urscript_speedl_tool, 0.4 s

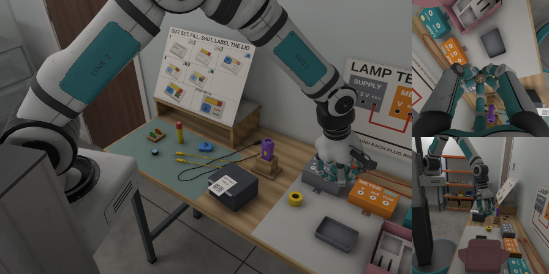R 308 598 620, 25 97 6, -84 18 52, 22, tips 0 -18 146, 17 -6 147, 11 16 146, -12 16 146, -18 -6 146. Camera 1601, -4 59 80, 100 6 0

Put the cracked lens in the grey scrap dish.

speedl(in_tool([0.084, -0.044, 0.135, -0.36, 0.41, 0.31]), a=5)
rq_move(244)
set_thumb([0.000, 0.000, 0.000])
set_index([0.000, 0.000, 0.000])
set_middle([0.000, 0.000, 0.000])
set_ring([0.000, 0.000, 0.000])
set_little([-0.002, 0.003, 0.000])
